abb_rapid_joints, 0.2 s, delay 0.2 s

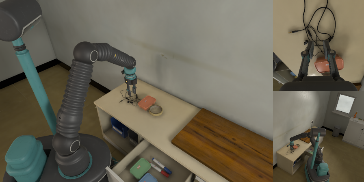R joints -56 28 100 0 52 113, 371 461 457, 0 0 -100, 83 55 0, 26. Torso joints 89. Camera 399 -596 1282, 0 79 -61, 100 -4 -4
MoveAbsJ [-56.1,28.1,100.3,-0.2,51.7,112.7], vmax, fine, tool0;
g_MoveTo 26.2;
Set_torso [89.0];

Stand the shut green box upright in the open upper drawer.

MoveAbsJ [-55.3,30.7,97.8,-0.1,51.8,129.4], vmax, fine, tool0;
